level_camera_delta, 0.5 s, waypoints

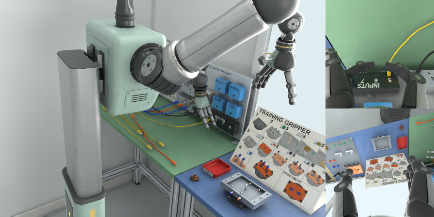R 407 370 975, 0 100 0, -49 0 87, 126, tips 0 -75 145, 23 74 147, 0 74 147, -23 74 147. L 248 737 1466, 13 99 7, -47 0 88, 21, tips 0 20 129, 23 -99 132, 0 -18 130, -23 -97 134. Base. Camera 1707, 3 42 91, 100 -6 0

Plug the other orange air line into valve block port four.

R501500500500500500500t500500500i500500500m500500500 L437510399496567504499t500500500i500496496m500500500r500496496 B500500500
